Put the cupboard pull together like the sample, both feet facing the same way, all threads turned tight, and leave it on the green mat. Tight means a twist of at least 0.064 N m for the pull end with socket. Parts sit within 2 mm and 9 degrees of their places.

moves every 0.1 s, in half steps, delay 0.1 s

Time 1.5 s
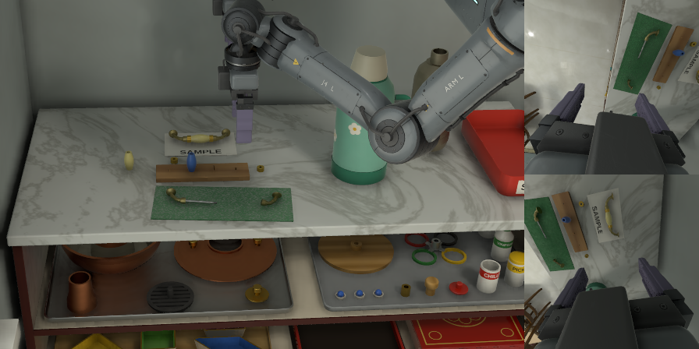C531 R490694710500600500490500599094e549596742 L498695618500600500490500599094e566666568

hold
R500496500 L500496500
R500482500e500482500 L500482500e500482500
R500466500e500464500 L500466500e500464500
R498454501e500456500 L498454501e500456500
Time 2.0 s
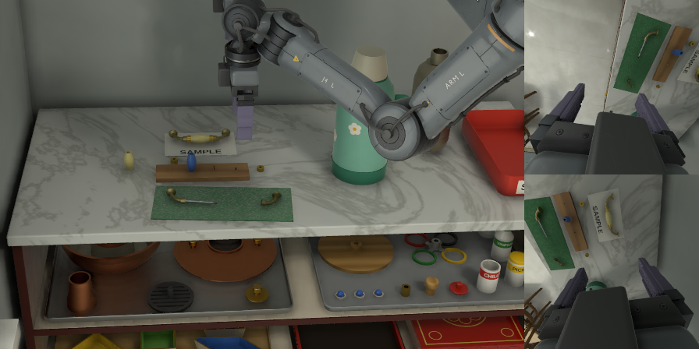C531 R490691710500600500490500599094e549595742 L498692618500600500490500599094e566665568

R500448500e502456501 L500450500e498456499
R500452500e502456501 L500452500e498458499
R500460500e500460500 L500458500e500460500
R500462500e500460500 L500460500e500460500
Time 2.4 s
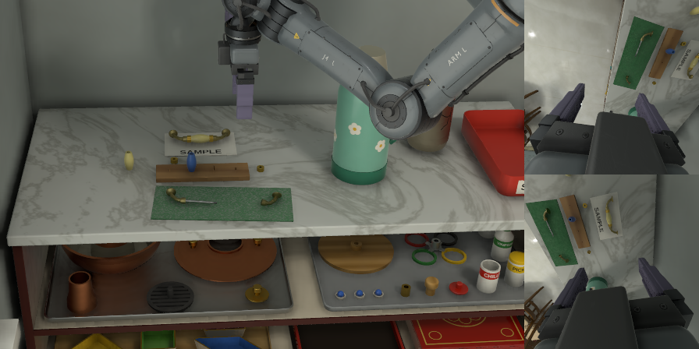C531 R490681710500600500490500599094e549585743 L497681618500600500490500599094e565655568

R500462500e500460500 L500462500e500460500
R500466500e498462499 L500468500e502462499
R500480500e498470499 L500480500e506470500
R500494500
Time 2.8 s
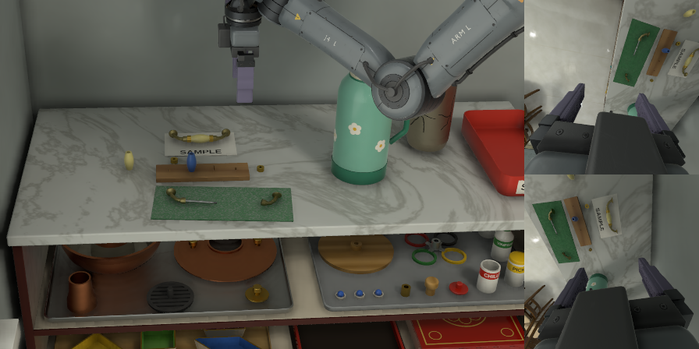C531 R490673710500600500490500599094e549576742 L497673618500600500490500599094e565646568

hold
hold
L500498500
hold
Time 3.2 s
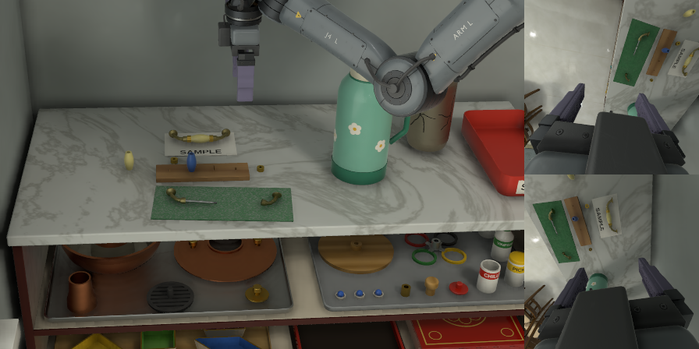C531 R490673710500600500490500599094e549575742 L497673618500600500490500599094e566645568

R507504488500498500466 L508506490
R523512463500496500500 L525516471500502500500
R539522438500494500500 L543528451500504500500
R549528421500492500500 L556538438500506500500
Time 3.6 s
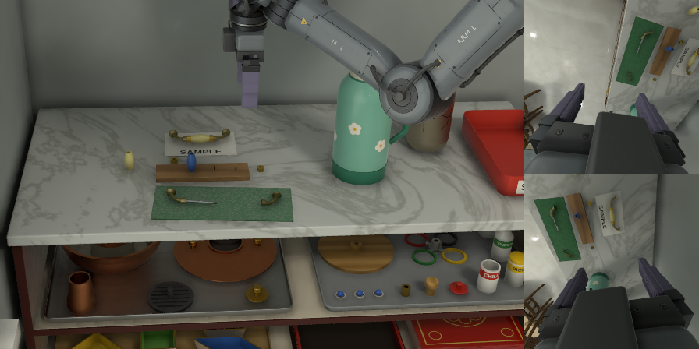C531 R494675704500600500488500599094e549575742 L501676614500600500491500600094e568647565

R554530415500490500500 L563542432500506500500e574538443
R556532413500488500500 L564544429500506500500e581534446
R557532410500490500500 L564544429499506498500e584528451
R555532411500490500500 L562544428499504498500e590522456
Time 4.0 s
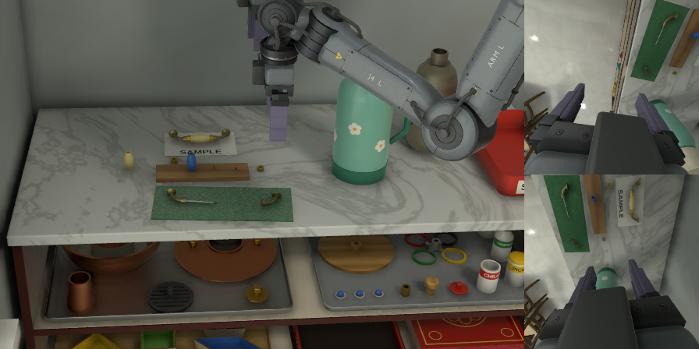C531 R506682685500600500480499598060e545578739 L515685599500600500495500600094e584655552

R555530411498490499500 L562544428500504500500e592516455
R557532410498490499500 L564544427498506501500
R556532413500490500500e450524443 L564542429498506501500
R555530411500490500500 L564542429500506500500
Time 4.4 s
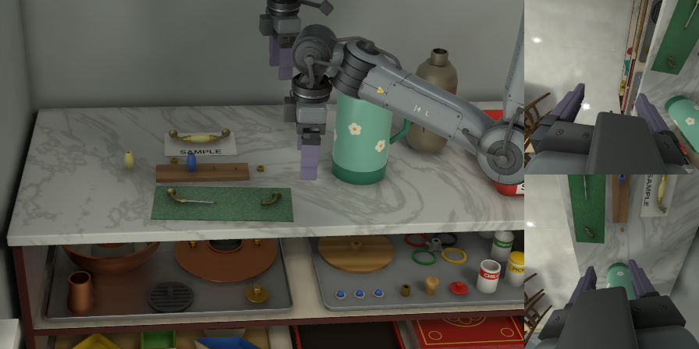C531 R518689665500600500473500596060e536584730 L529695583500600500499500600094e604659542

R555530411500488500500 L562544428500506500500
R555532411500490500500 L564544427500506500500
R555532411500490500500 L561542432500504500500
R556532413500490500500e466542410 L556538438499504498500
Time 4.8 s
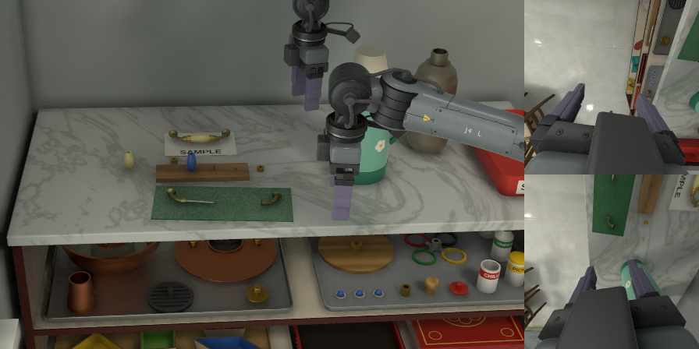C531 R531696646500600500465500594060e525592714 L543704567500600500504500600094e625657536

R556530413500490500500e472540402 L548532446498504501500
R555530411500490500500e481544397 L536524457498504501500
R555532411500490500500e491548397 L526516473
R553532412500490500500e498544397 L511508487
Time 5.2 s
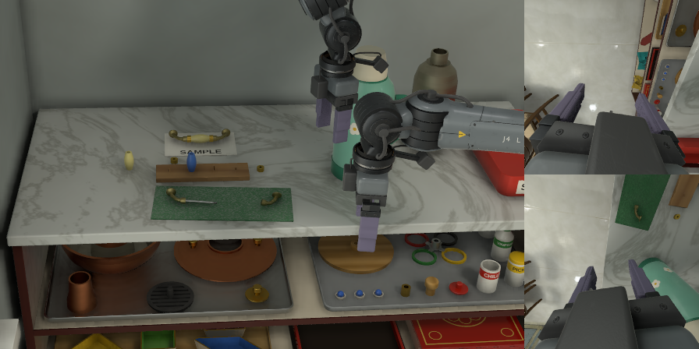C531 R543703626500600500458500591060e519602691 L553711556500600500507500600094e640653539

R552530416500490500500
R549528421500490500500 L500500500
R544524431498492501500
R534518448498494501500
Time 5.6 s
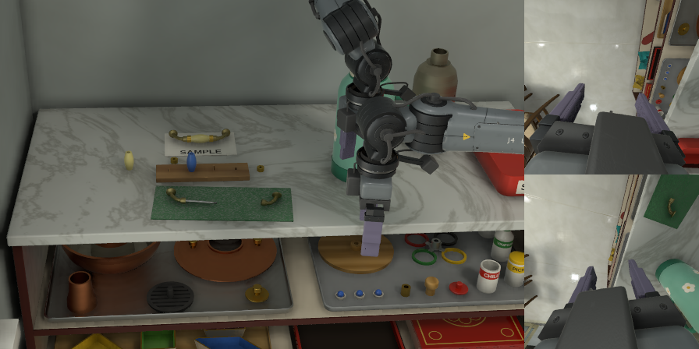C531 R555709608500600500451500587060e521612669 L554712555500600500507500600094e642652540

R522510467500496500500
R510504483
R502502493
hold
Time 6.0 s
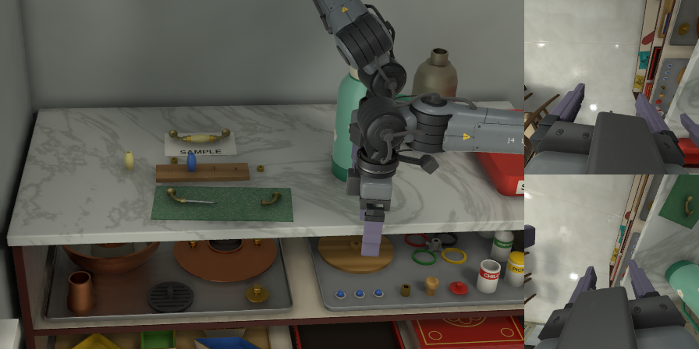C531 R559712601500600500449500586060e524615660 L554712555500600500507500600094e642652539

hold
hold
B501501497
B502503492
B503505485
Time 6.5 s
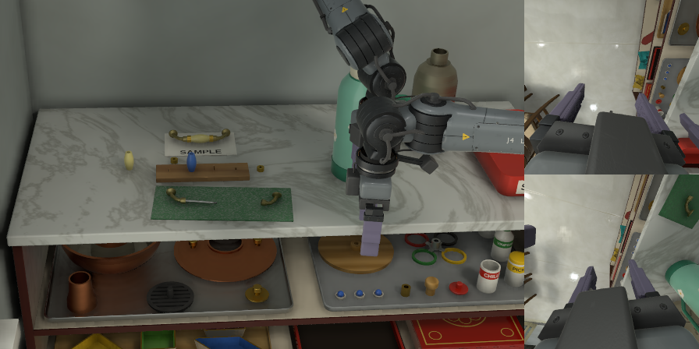C531 R559712601500600500450500586060e524616660 L553712555500600500508500600094e642652539

B505507479
B507509473
B508511467
B509513461
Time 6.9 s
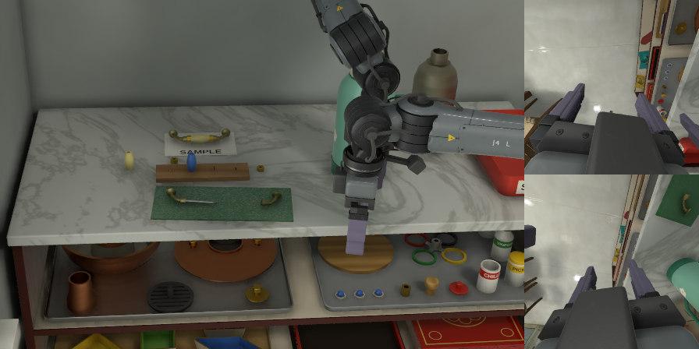C531 R556712601500600500456500590060e525616662 L547712556500600500515500599094e635652534

B511515455
B512516450
B513518445
B515519441
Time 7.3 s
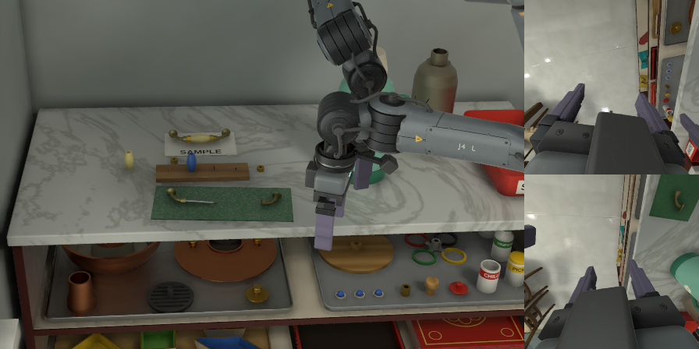C531 R551712603500600500469500595060e528616667 L535712559500600500529500596094e620652525

B516520437
L498500501 B517522432
B518523429
B519524426
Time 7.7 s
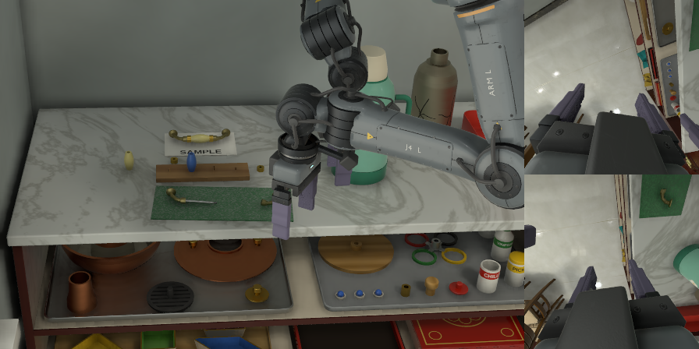C531 R544712606500600500489500599060e534616673 L520712566500600500547500588094e597652516

B519525423
B520525421
B521525419
B521526418
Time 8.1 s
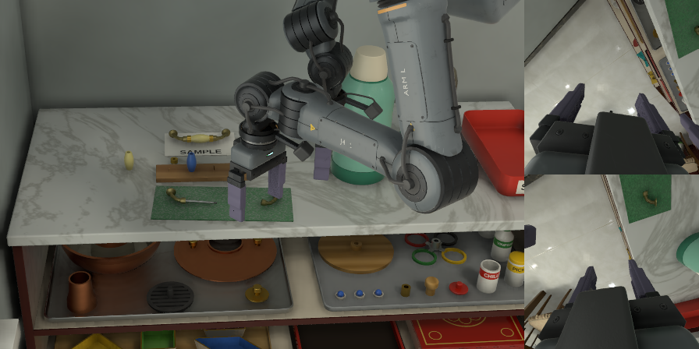C531 R536712611500600500513500599060e543616678 L504712578500600500567500574094e567652511

B521527417
B521527417
B521526417
B521526418
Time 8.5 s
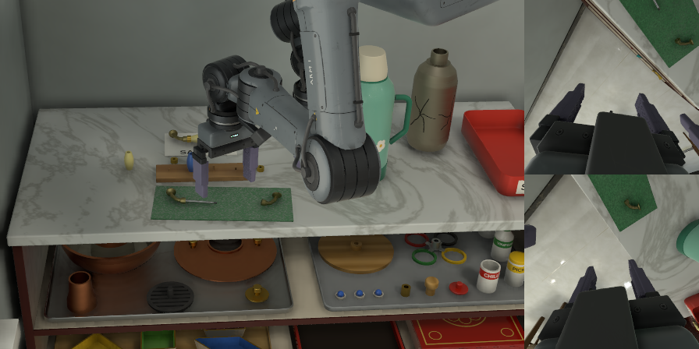C531 R529712618500600500538500592060e553616682 L490712595500600500584500555094e534652514

B521526419
B520525421
B519524423
B519524425
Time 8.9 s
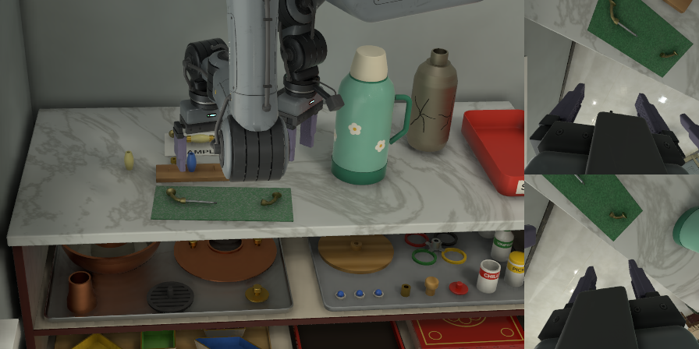C531 R525712627500600500560500580060e564616683 L481712614500600500595500532094e503652525

B518523428
B517522432
B516521436
B515520440
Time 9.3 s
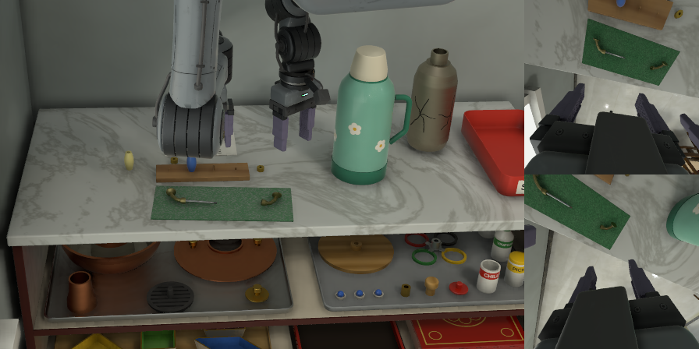C531 R523712636500600500576500565060e574616681 L477712633500600500599500510094e479652541

B513518445
B512516450
B511515454
B510513460
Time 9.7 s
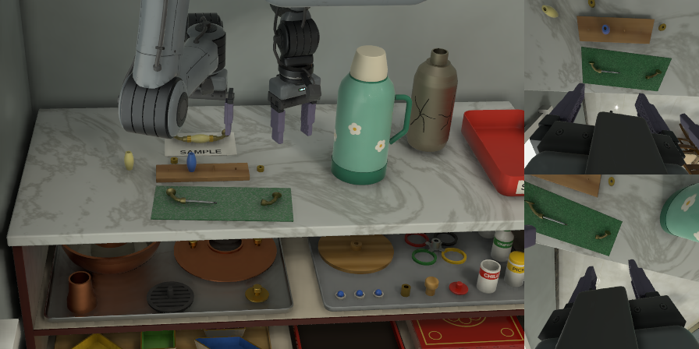C531 R523712642500600500586500552060e581616678 L477712647500600500600500494094e464652557

B508511466
B507509471
B505508477
B504506484
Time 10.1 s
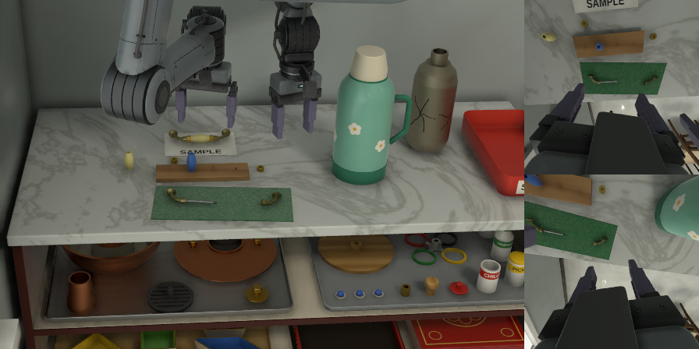C531 R524712646500600500591500543060e585616676 L479712655500600500599500484094e455652568

B502503490
hold
hold
hold
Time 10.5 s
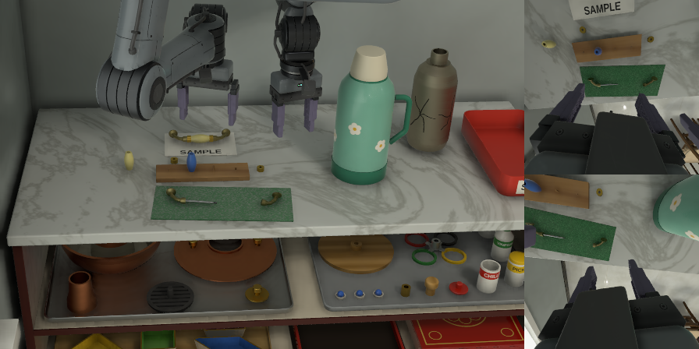C531 R524712647500600500592500540060e587616675 L479712657500600500598500481094e453652572

hold
hold
R498502494493504504480 L499506496500510500460
R494504487486508508500 L498512492500520500460
R495504481481510513500 L497518488500526500460
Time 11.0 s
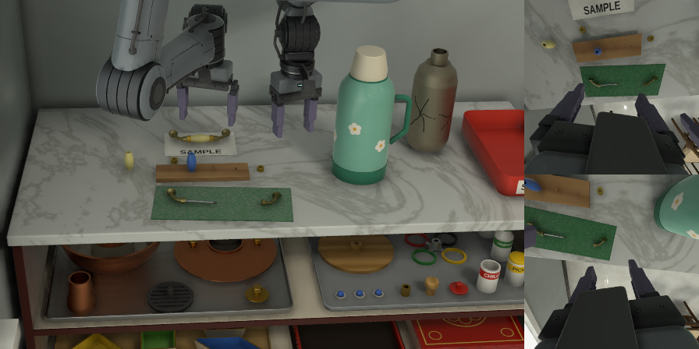C531 R524712646499600498592502539060e588616675 L479712657500600500598500478094e453652571

R492504477477514516500 L493520487500530500500
R491506475474516517500 L494522487500534500460
R489506474474516519500 L496522485500536500460
R488506476476516521500 L494522485500534500470
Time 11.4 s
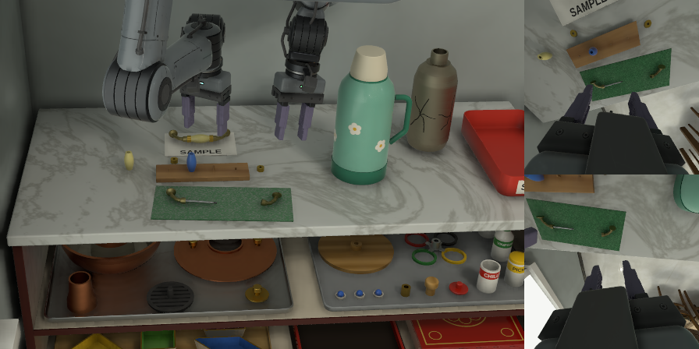C531 R522713641487597482594518528040e598619672 L478717654500600500590500456059e456651568

R487504474476516521500 L494524485500534500500
R490504476478518520500 L494522487500534500500
R490504476481520522500e550518470 L494522487500534500500
R488504476481520524500 L494522485500534500500
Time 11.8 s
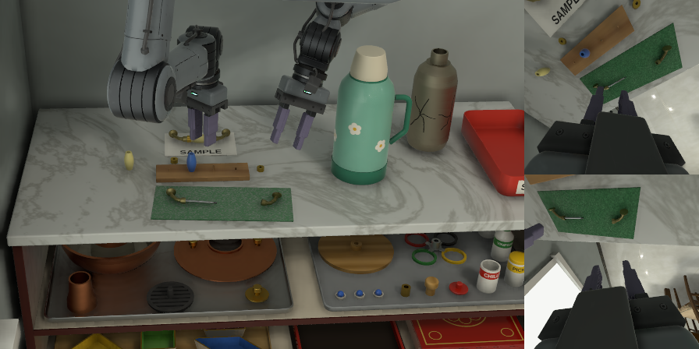C531 R519714636469590468593536511040e610624666 L477722651500600500575500434029e458650564

R488504476481520524500 L494522485500536500500
R488504478483522523500 L494522487500536500500
R488504478488522524500 L494522487500534500500
R488504478490524523500 L494522485500534500500
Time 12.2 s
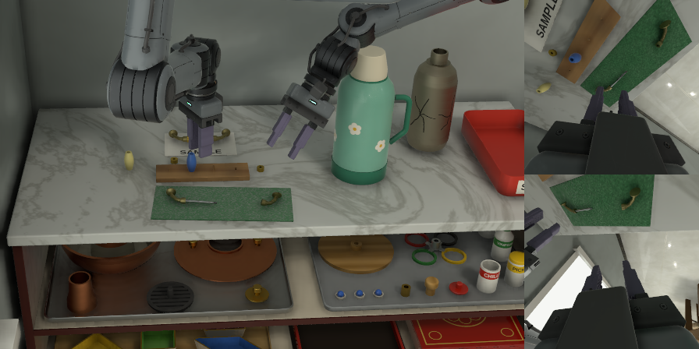C531 R517715631449577463585552491040e620629658 L476727648500600500554500416029e458649562

R486504477490524523500 L494522485500534500500
R486504479492526523500 L494522485500534500500
R489506480495528522500 L494522487500534500500
R490506478499528519500 L494522487500534500500
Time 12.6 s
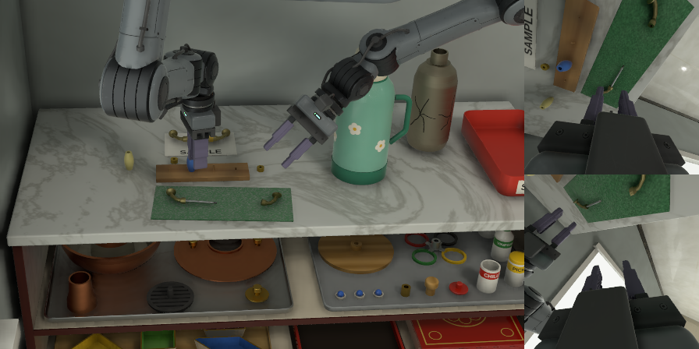C531 R514716626430564469571564471040e629635646 L474732645500600500530500405029e455648561

R489506480501528518500e521520445 L495520489499530498500
R490504484502524516500 L496514491499522498500
R495504489503520510500 L498510492500516500500
R498504492503512505500 L499506496500510500500
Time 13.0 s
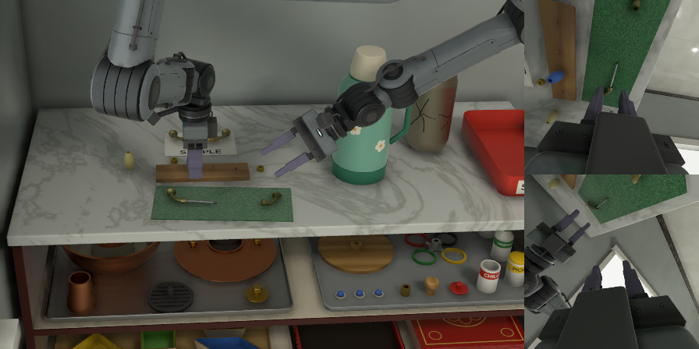C531 R511717622417553484555573459040e633639634 L473736642500600500509500400029e452647562

L500502500500506500500
L501500502
hold
hold
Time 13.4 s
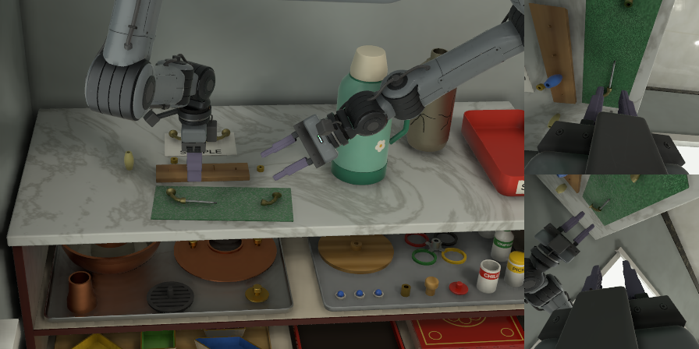C531 R511717621415552490551575457040e634640630 L473737642500600500503500400029e450647562

hold
L500528500
L501556502e493510522
L501564502e496514526
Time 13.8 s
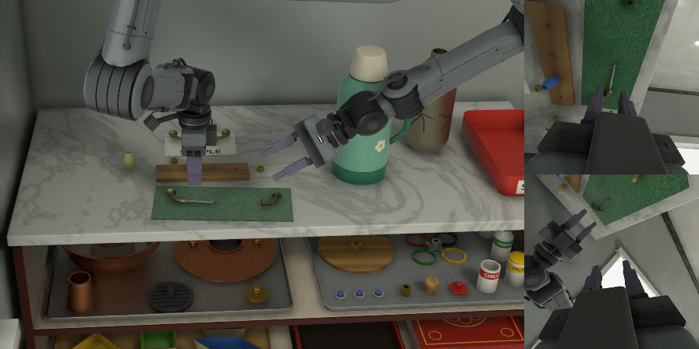C531 R511717621415552490551575457040e634640630 L473741642500600500503500400029e450647563

L501560502e499512527
L500548500e500510523
L501532502
R500500500 L500516500
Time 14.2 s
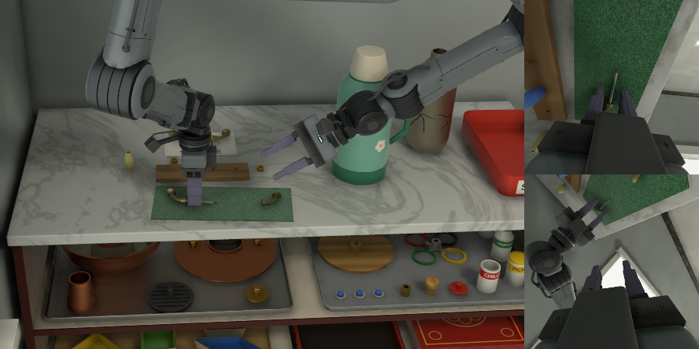C531 R511717621415552490551575457040e634640630 L473753642500600500503500400029e449650569

L500504500
hold
L500500500500500500470
hold
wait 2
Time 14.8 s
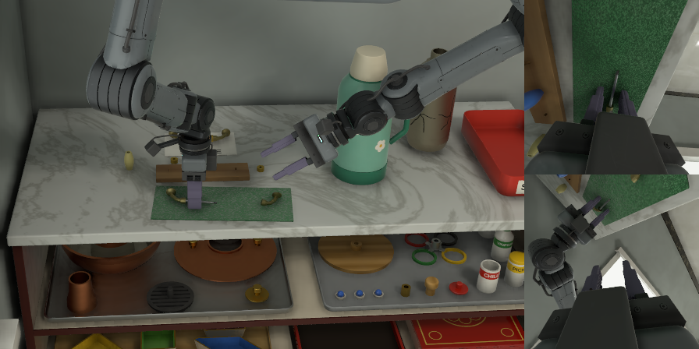C531 R511717621415552489551575457040e634640630 L473754642500600500503500400029e449651570

hold
hold
hold
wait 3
R497500503502504508500 L502468499
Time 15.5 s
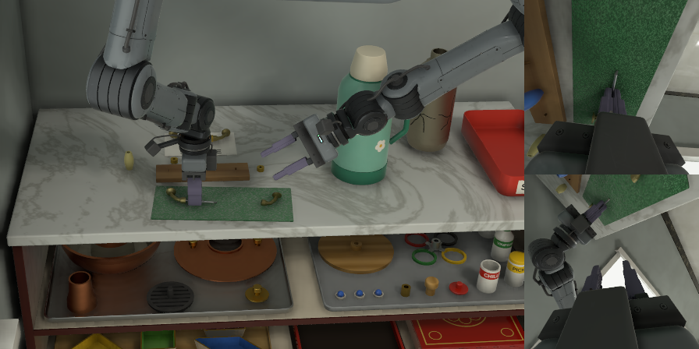C531 R511717621415552489551575457040e634640630 L473754642500600500503500400003e449651570

R495502505504510515500 L506436500500498500500
R493504504506514521500 L523420500500490500500
R492504508509518525500 L546418502500480500500
R492504510511520526500 L567432505500472500500
